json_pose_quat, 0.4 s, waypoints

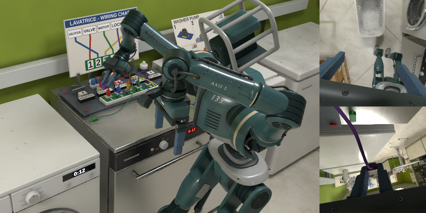R 351 -473 182, 65 51 -57, -61 79 2, 19. L 417 294 447, 0 0 -100, 0 -100 0, 110. Base. Camera 825 1074 1081, -37 -77 -53, -92 39 8
{"right": {"position": [0.351, -0.473, 0.182], "rotation": [0.438, -0.280, 0.840, 0.156], "gripper": 0.019}, "left": {"position": [0.417, 0.294, 0.447], "rotation": [0.000, -1.000, -0.001, 0.000], "gripper": 0.110}, "base": [0.000, 0.000, 0.000]}

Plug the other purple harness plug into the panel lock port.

{"right": {"position": [0.288, -0.573, 0.290], "rotation": [0.225, -0.248, 0.937, 0.099], "gripper": 0.000}, "left": {"position": [0.418, 0.295, 0.447]}}
